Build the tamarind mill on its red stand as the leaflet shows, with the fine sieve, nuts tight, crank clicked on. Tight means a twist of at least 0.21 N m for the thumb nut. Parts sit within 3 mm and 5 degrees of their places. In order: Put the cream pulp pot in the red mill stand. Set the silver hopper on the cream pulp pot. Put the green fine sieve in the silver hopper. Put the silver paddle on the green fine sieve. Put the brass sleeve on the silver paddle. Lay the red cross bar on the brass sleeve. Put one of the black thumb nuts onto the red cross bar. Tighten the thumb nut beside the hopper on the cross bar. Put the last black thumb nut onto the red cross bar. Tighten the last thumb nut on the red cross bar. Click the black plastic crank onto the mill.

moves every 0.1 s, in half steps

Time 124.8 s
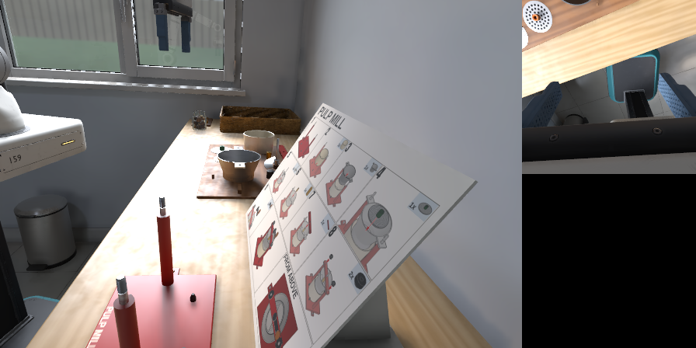C521 R450501451500600499480499402110e362415436

hold
B503500503
B511500511
B521500523
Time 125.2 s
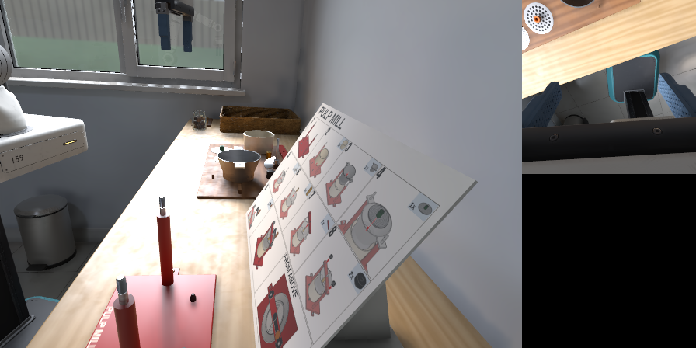C521 R452501451501600499481499402110e364415435

R505502501 B531501536
B538501547
B543502557
B546504562
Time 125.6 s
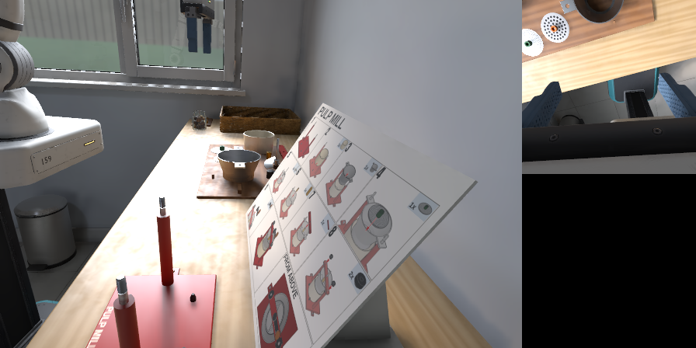C521 R466501461500600499490499401110e377415436

R502502503 B544504562
R501502502 B538504556
B530505545
B520507526
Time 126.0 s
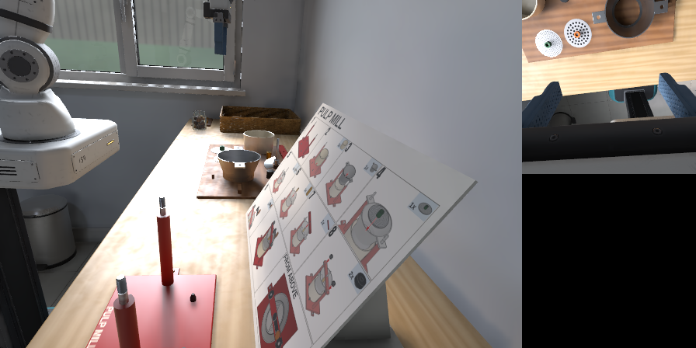C521 R476501476500600499504499400110e393415439

R500500500
R497498495
R495496496
hold
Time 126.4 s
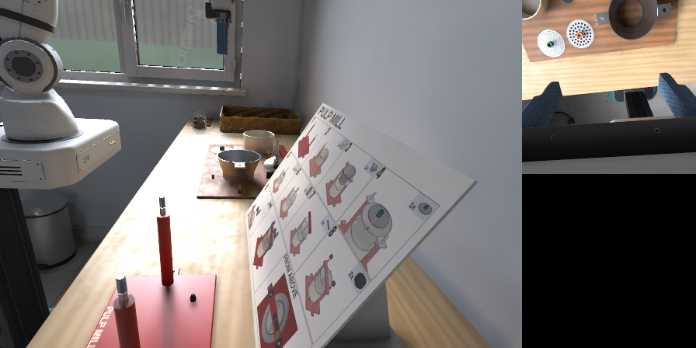C521 R477501476500600499505499400110e395415440

hold
R508520514500506500492 B500500501
R514540531502512499479
R528564551503516501500
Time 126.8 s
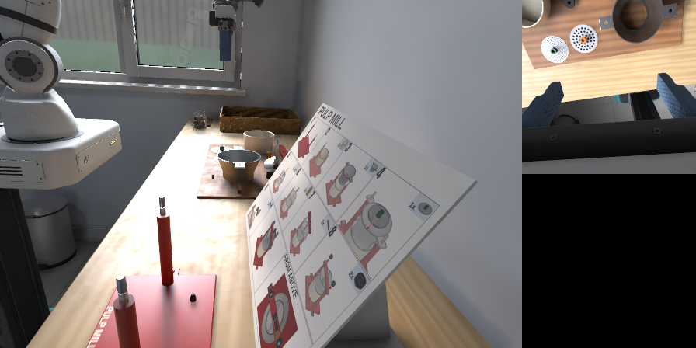C521 R479507480501600500499500400102e398416442

R534578561504520500469
R533584564504522500500
R535584563504524500473
R536586565504524500500
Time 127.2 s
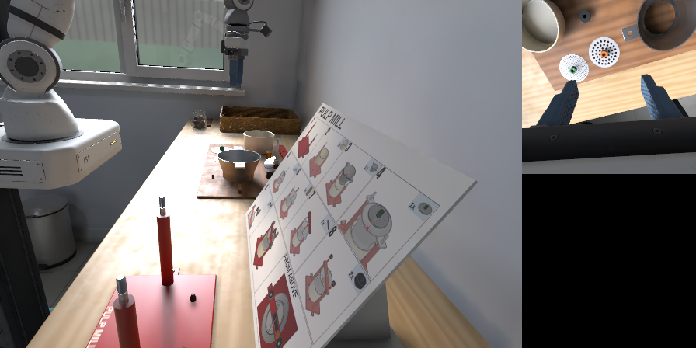C521 R485522492500600502485502401071e411422451

R537586566504524500477
R537586566503522498500
R538584564505522497482
R538584564505522497500
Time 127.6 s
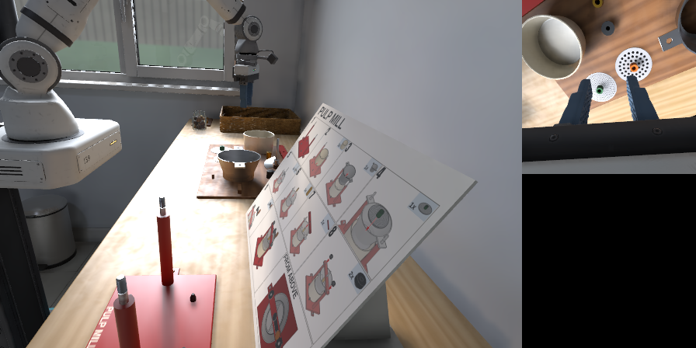C521 R494542507502600505467505406035e424432461

R537580562505522497489
R529566553503518498500
R520548537503514498500
R511524519
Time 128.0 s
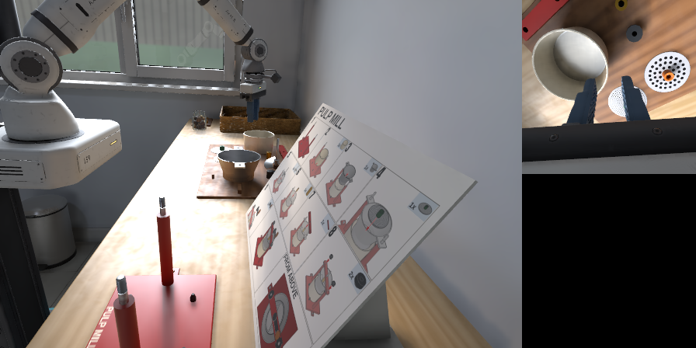C521 R499555517503600507456507411028e433443470

hold
hold
R500498500500500500500
hold
hold
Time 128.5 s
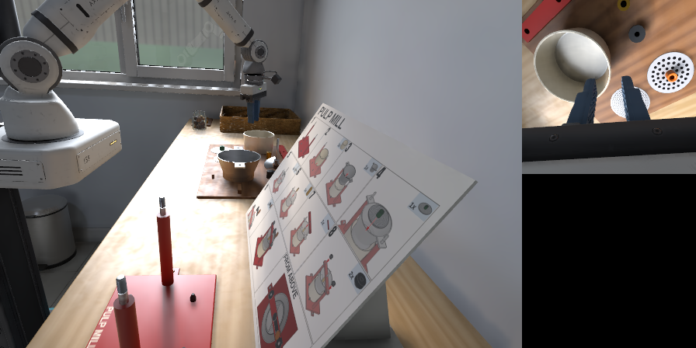C521 R500556517503600507456508411028e434444470

R498520501
R498540504
R499558505
R500562507500500500497
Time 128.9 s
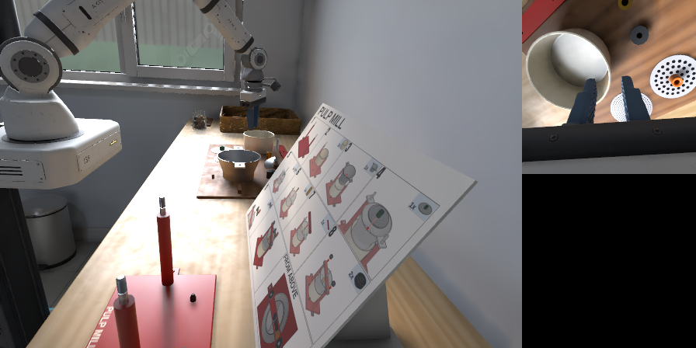C521 R500563518503600507456508411028e436447472

R499554505
R500542504500500500497
R501536502
R501534502
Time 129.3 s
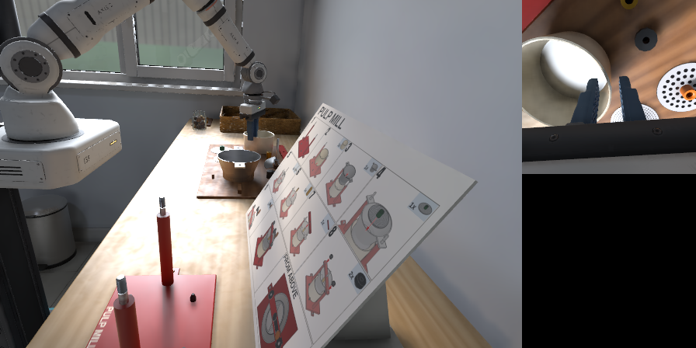C521 R500573519503600507456507411022e440452475

R501534502
R501530502
R501518502
R500506500502502499497
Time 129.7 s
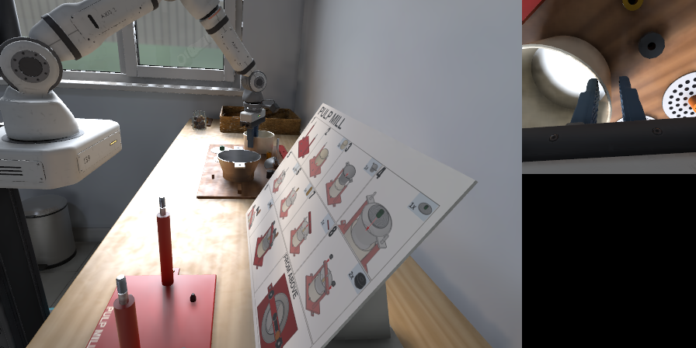C521 R500579519503600507456507411022e442456477

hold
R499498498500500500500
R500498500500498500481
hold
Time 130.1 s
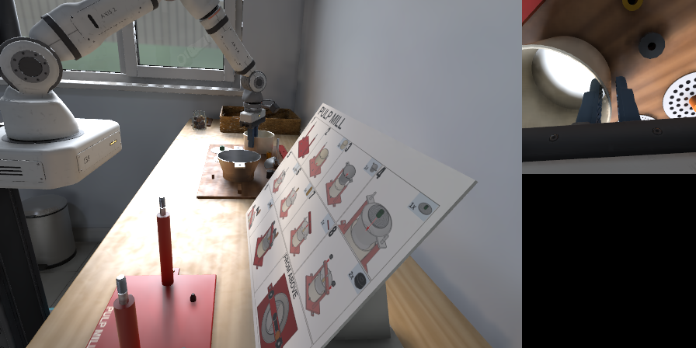C521 R500579519503600507456508411010e442456477

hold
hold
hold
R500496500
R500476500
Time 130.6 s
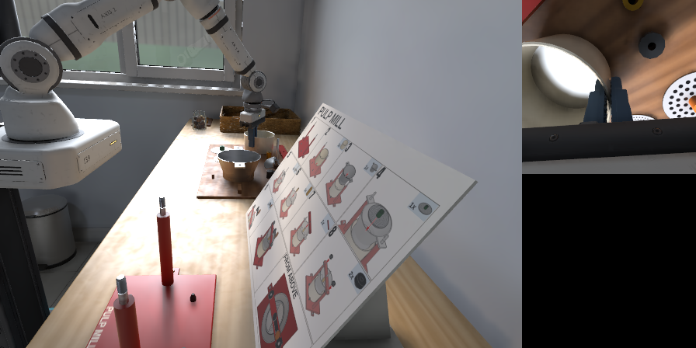C521 R500579519503600507456508411005e442456477

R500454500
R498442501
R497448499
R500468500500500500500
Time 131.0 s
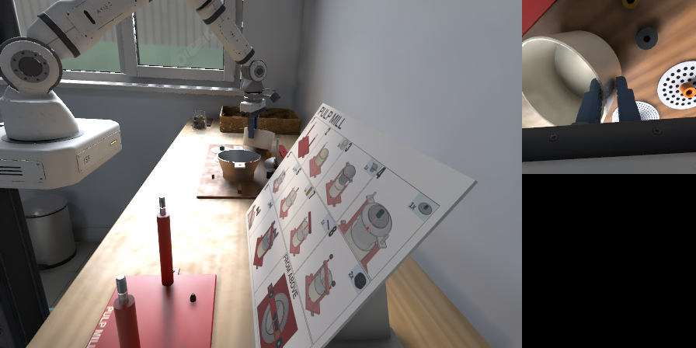C521 R500569519503600507456508411016e438450474

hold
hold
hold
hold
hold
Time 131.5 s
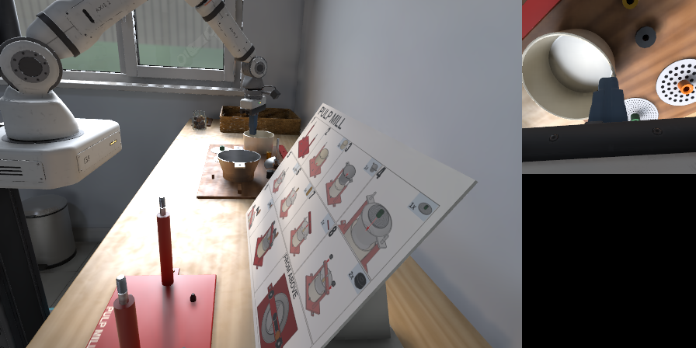C521 R500568519503600507456508411000e438450474

R500500500500500500524 B500500500
hold
hold
hold
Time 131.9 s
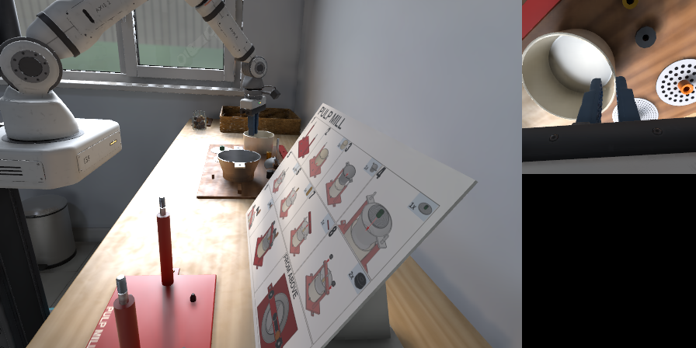C521 R500568519503600507456508411019e438450474

hold
hold
hold
R498506497
R495518491
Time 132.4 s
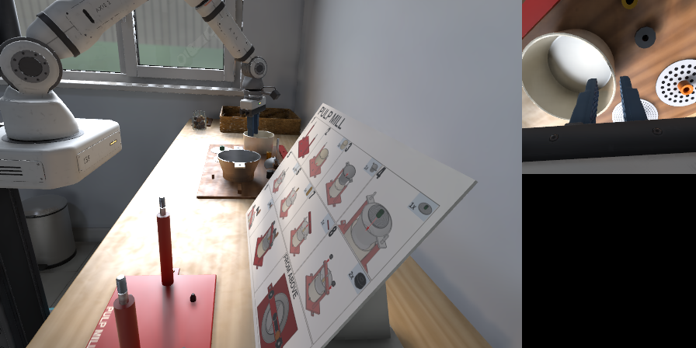C521 R500568519503600507456508411024e438450474

R495530491500500500497
R498536497
R501538502
R502538503
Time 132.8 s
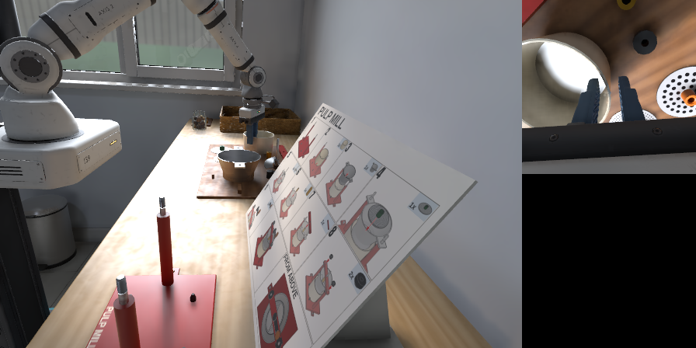C521 R499576518503600507456508411021e440453475

R501526502
R500512500
hold
R500498500499500498479
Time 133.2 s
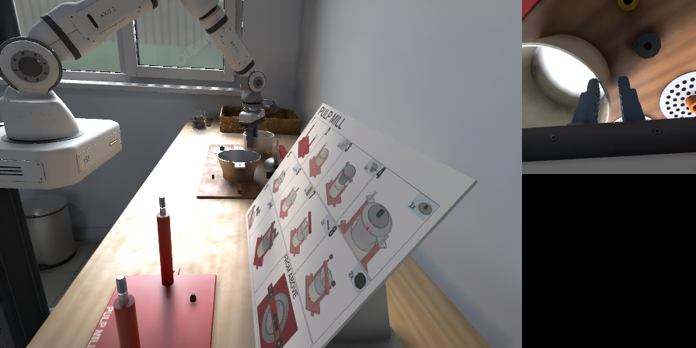C521 R499579518503600507456508411021e441455476

hold
hold
hold
hold
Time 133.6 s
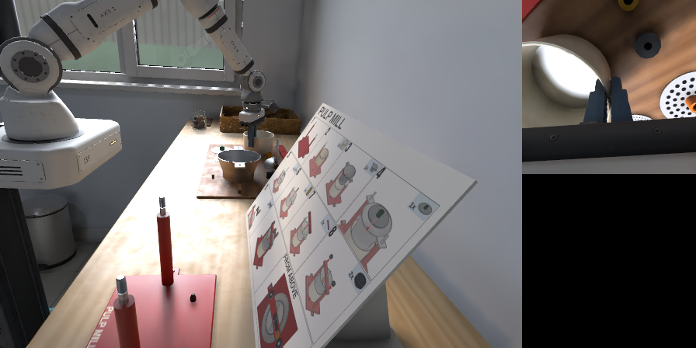C521 R499579518504600507456508411004e441455476

hold
hold
R500492500
R500478500
R500464500
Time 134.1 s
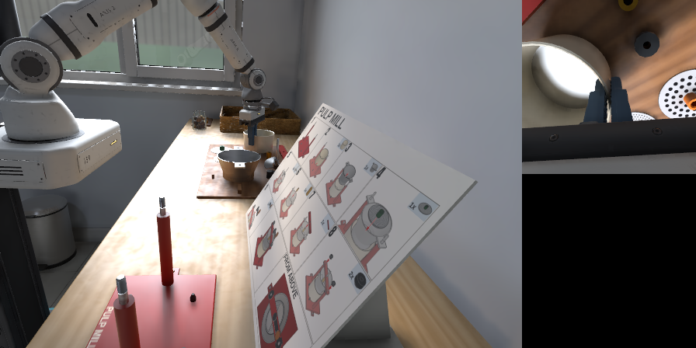C521 R499576518504600506456507411004e441454476

R498456501
R498456501
R500462500
R500474500
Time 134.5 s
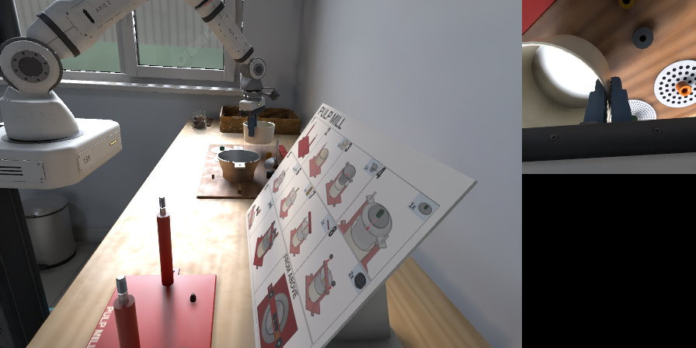C521 R499568518504600506456507411004e438450474

hold
hold
R500496496
R496488477503504501500
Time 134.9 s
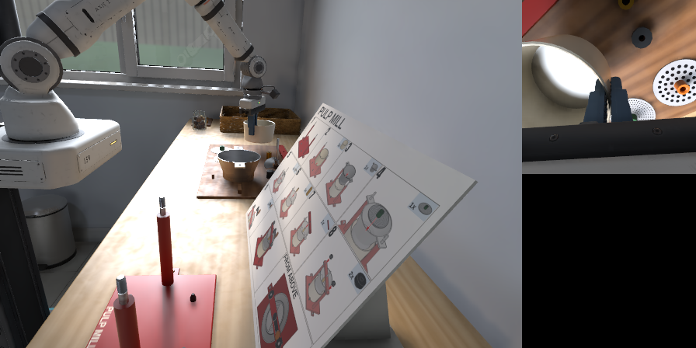C521 R499567518504600506455507411004e437449474

R490478452503506501500
R484468426502510499500
R481462409502512499500
R480462400500514500500
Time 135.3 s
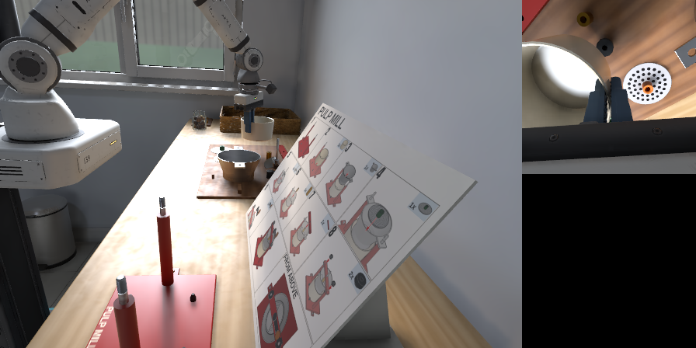C521 R496561502504600507449509415004e434441465

R481466397500514500500
R480470396500512500500
R482472395500512500500
R482474395500514500500
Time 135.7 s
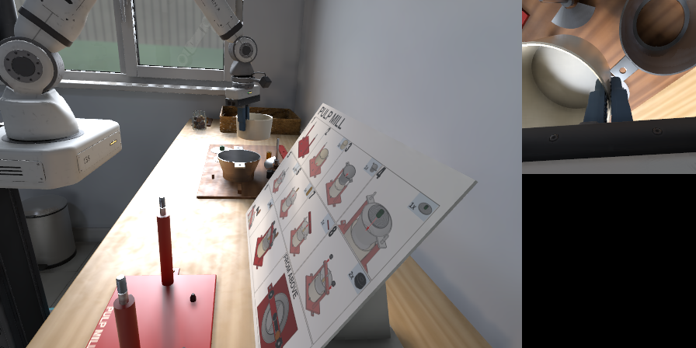C521 R492555480505600507441508420004e428431453

R483478394500514500500
R483480394500512500500
R485482393500512500500
R485484393500514500500
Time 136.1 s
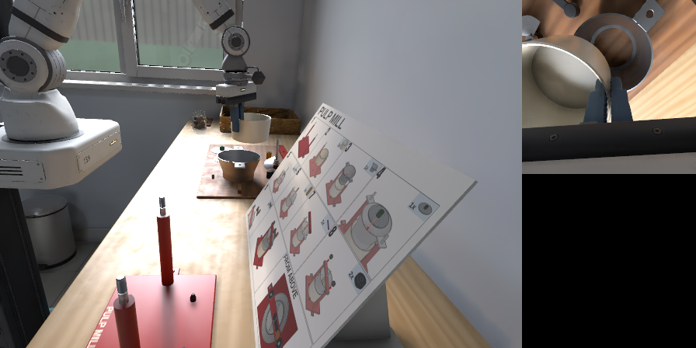C521 R489551457505600507433508426004e422426441

R487484392499514498500
R487486392497512499500
R489486391498512501500
R490486392500514500500
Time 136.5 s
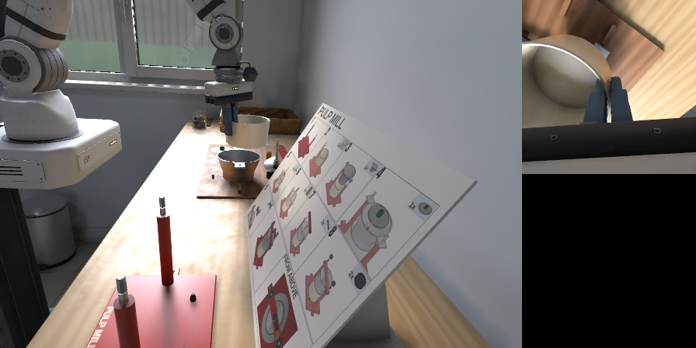C521 R486548435505600506427508432004e418423432

R491486391500514500500
R489486391500512500500
R491486391499512498500
R491484391499514498500
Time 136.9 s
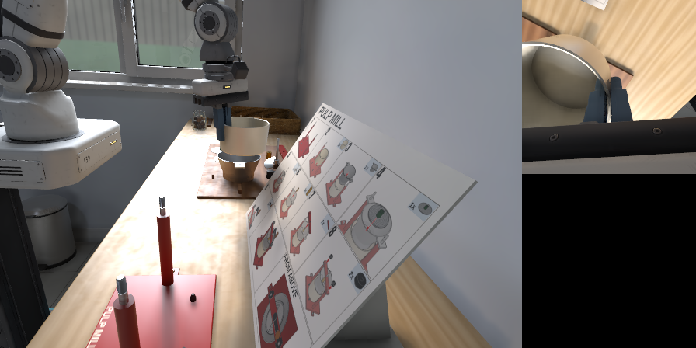C521 R484546412506600505421508440004e415421423

R491484391500514500500
R493484390500512500500
R493484390500512500500
R493482390499514498500
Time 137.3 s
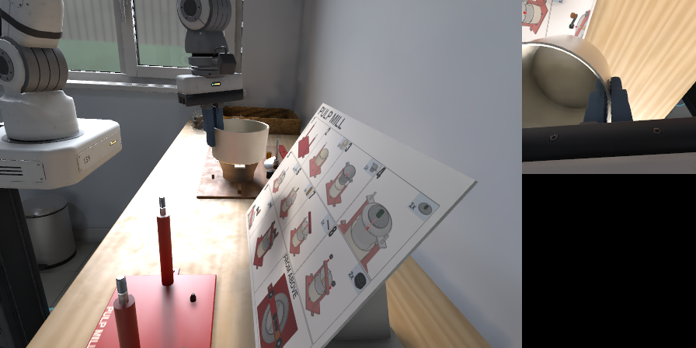C521 R482543389506600505415508448004e413422414

R493482390499514498500
R491484391500512500500
R491484391500512500500
R490482390499514498500
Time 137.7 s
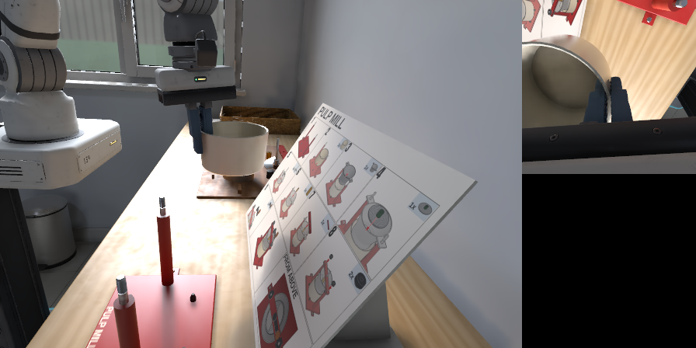C521 R480539366507600504411508456004e413424405

R490482390499514498500
R491484391500512500500
R491486398500512500500
R492488416499510498500
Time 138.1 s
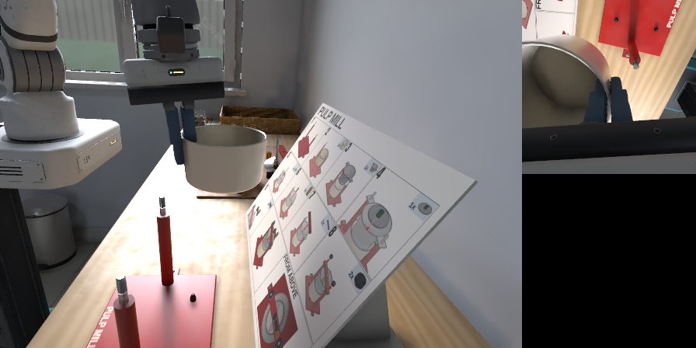C521 R478537344507600504407508465004e414427395

R492490440499508498500
R495494468
hold
hold
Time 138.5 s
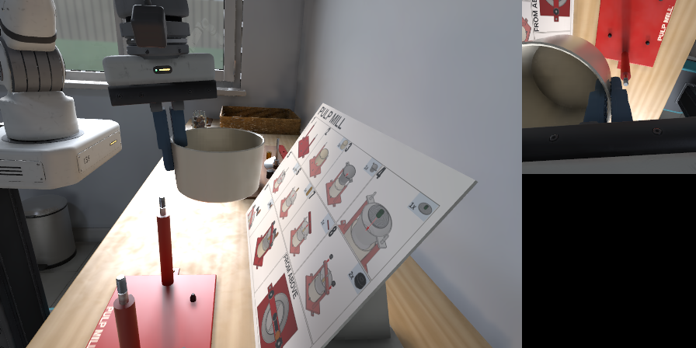C521 R477536338507600503406508467004e414429391

R501496502
R498498497
R485502483
R468508466
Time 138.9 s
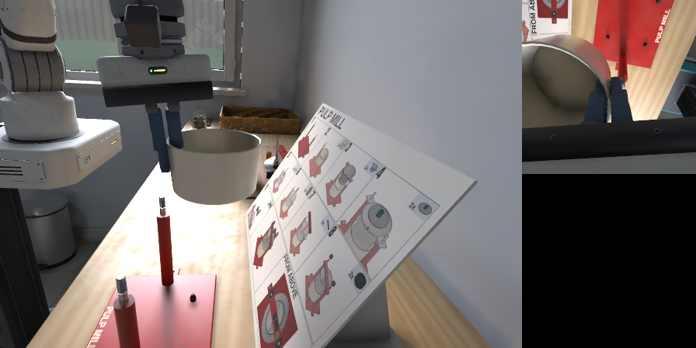C521 R475537336508600503406508467004e413429391

R453512449
R445516439
R443520436
R446530441
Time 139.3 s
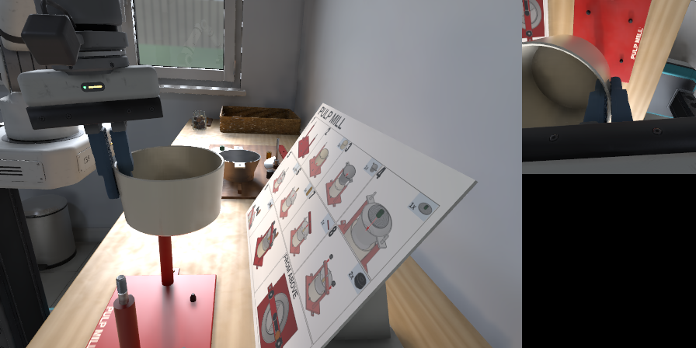C521 R463541323508600503406508467004e410431384

R459548455
R475568473
R488582488498500501500
R496586498
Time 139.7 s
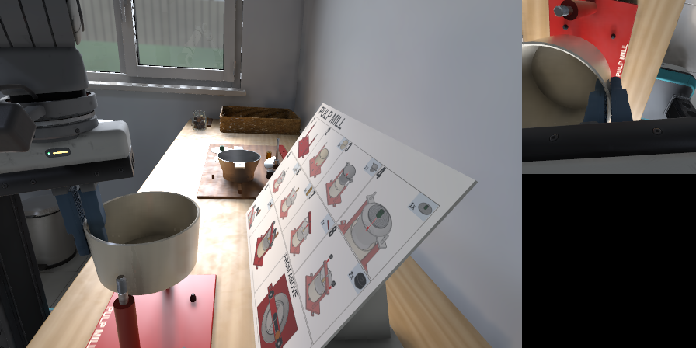C521 R459556318507600503406507467004e412437376

R500586500499500498500
R500582500
R498568501
R498548501
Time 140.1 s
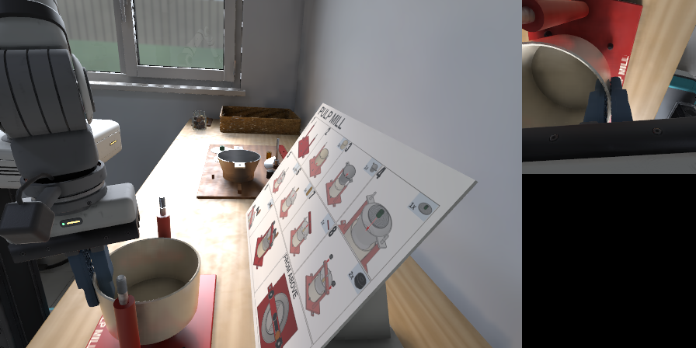C521 R459571318507600503406508467004e416445370

R500530500
R500520500
R500518500
R500520500
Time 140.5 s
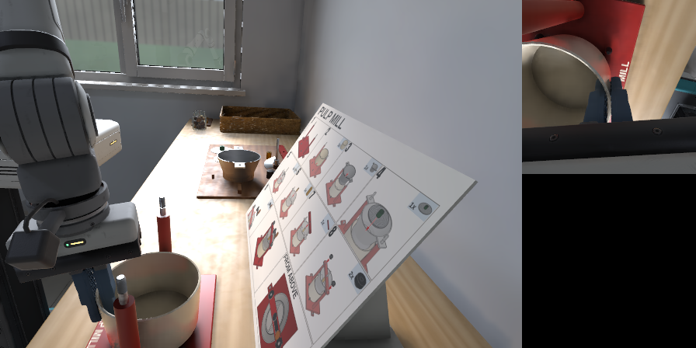C521 R459577318507600503406508467004e418448367

R500512500
hold
hold
R500500500500500500520
hold
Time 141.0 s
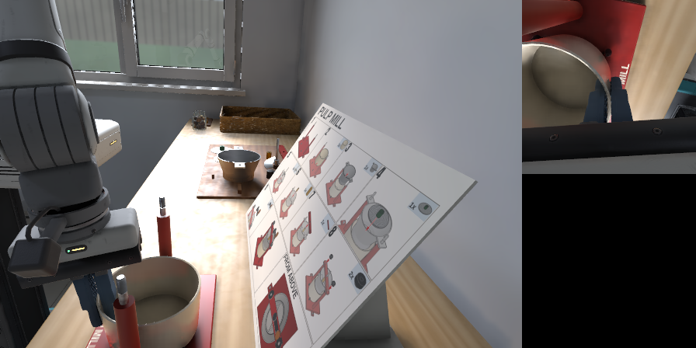C521 R459579318508600503406508467004e419449367

hold
hold
hold
hold
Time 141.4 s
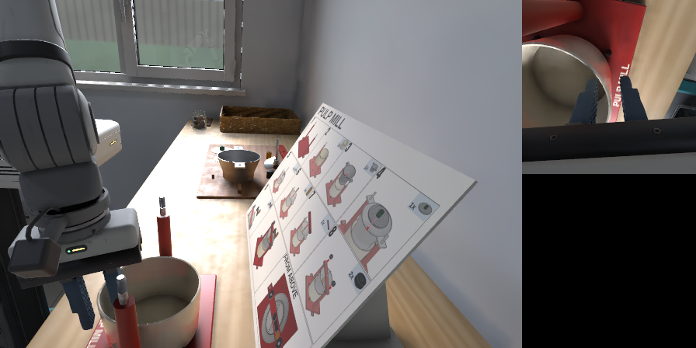C521 R459579318508600503406508467024e419449366

R498486501
R497460499
R495436503500496500500
R494422513502488499500
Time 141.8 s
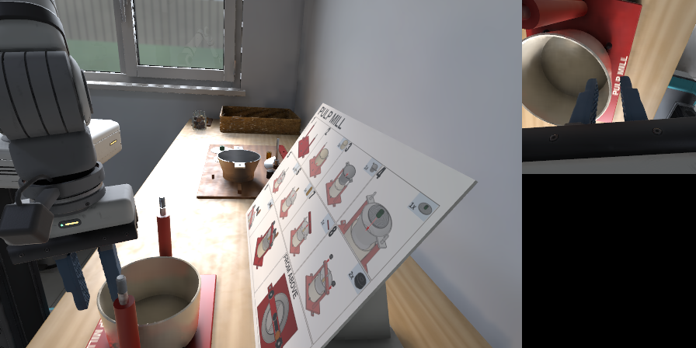C521 R458569319508600503407508465024e416445369

R494426534501478497500
R498438559502468496500
R502454578502464496500
R506464585502462496500
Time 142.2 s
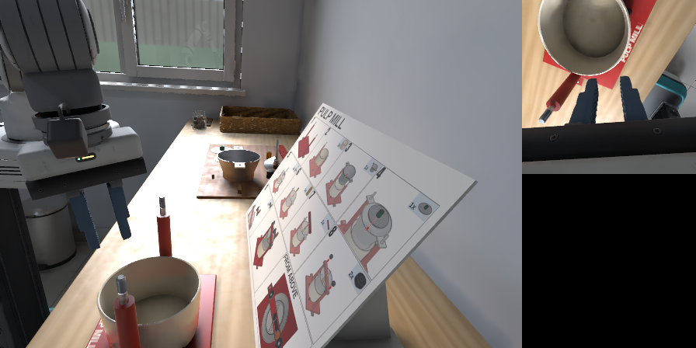C521 R458558329509599505416511448024e411435380

R510472587502462496500
R512476591505462497500
R515482591505462497500
R518484589505462497500
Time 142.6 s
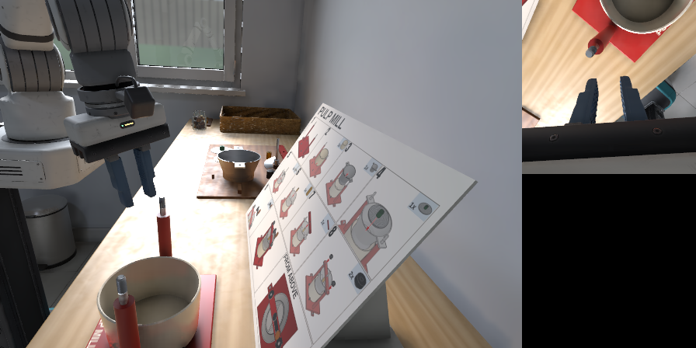C521 R461553350509599511436514424024e410428390

R521488590505462497500
R521490590505462497500
R524492591505462497500
R527494589505462497500
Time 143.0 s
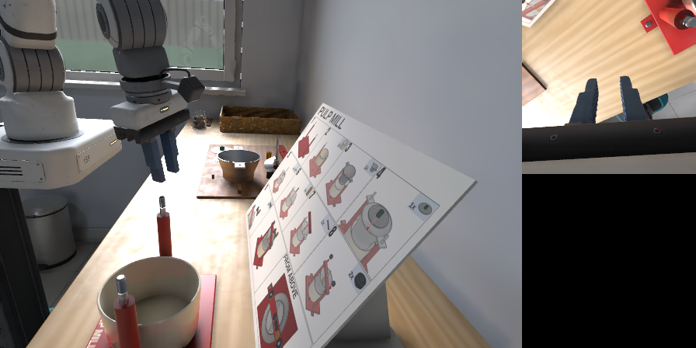C521 R465551369507598516460518410024e411425399

R529498588503462498500
R530500587506464499500
R532500586506464499500
R534502585506462499500
